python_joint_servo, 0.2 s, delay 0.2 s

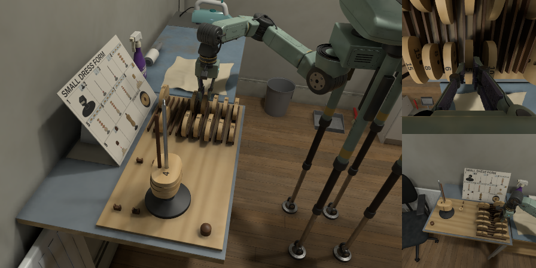R joints 51 101 -75 109 -74 98 -24, 680 46 84, 1 3 -100, 99 -10 0, 15. Torso joints 601. Base. Camera 643 1059 756, 3 -76 -65, -100 -8 4
arm.servo_j([0.889, 1.762, -1.314, 1.894, -1.294, 1.717, -0.411])
arm.gripper.move(0.015)
torso.move(0.601)
base.move(0.000, 0.000, 0.000)

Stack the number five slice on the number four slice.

arm.servo_j([0.888, 1.768, -1.306, 1.889, -1.286, 1.724, -0.412])
arm.gripper.move(0.000)
